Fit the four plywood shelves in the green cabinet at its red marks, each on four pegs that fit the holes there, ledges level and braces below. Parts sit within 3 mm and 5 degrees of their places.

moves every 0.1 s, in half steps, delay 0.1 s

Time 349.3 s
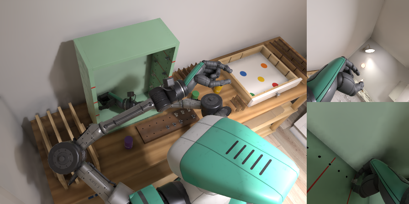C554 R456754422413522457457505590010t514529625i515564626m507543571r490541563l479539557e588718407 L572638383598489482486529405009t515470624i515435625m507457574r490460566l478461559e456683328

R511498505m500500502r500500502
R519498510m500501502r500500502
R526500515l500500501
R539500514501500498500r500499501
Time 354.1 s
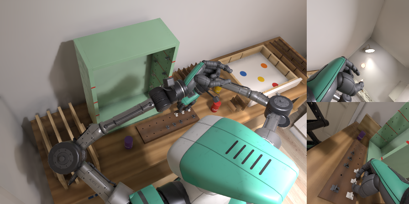C554 R569771435496600496409495459011t515529625i515565626m507544574r490540566l478539559e655704400 L572638383598489482486529405009t515470624i515435625m507457574r490460566l478461559e456683328

hold
hold
R498500499
hold
hold
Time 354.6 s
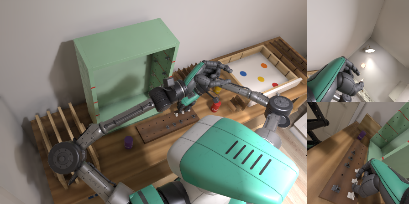C554 R569772435496600496409495459011t515529625i515565626m507544574r490540566l478539559e655705400 L572638383598489482486529405009t515470624i515435625m507457574r490460566l478461559e456683328

R500500500501498498500
hold
R499500502
hold
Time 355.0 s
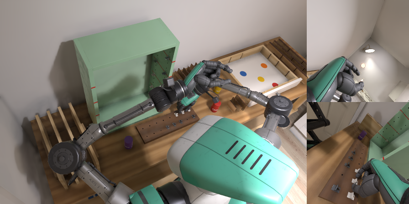C554 R569772435497600496409496458011t515529625i515565626m507544574r490540566l478539559e655705400 L572638383598489482486529405009t515470624i515435625m507457574r490460566l478461559e456683328

hold
hold
R501498498
hold
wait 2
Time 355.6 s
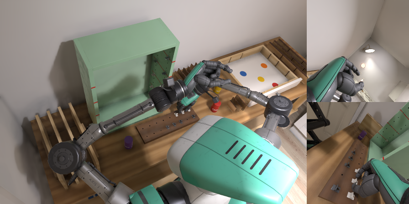C554 R569772435497600496409496458011t515529625i515565626m507544574r490540566l478539559e655705400 L572638383598489482486529405009t515470624i515435625m507457574r490460566l478461559e456683328

Rt501506500i501493500
hold
Rt500506500i501493500
Rt500505500i501493500
Rt500502499i500496499
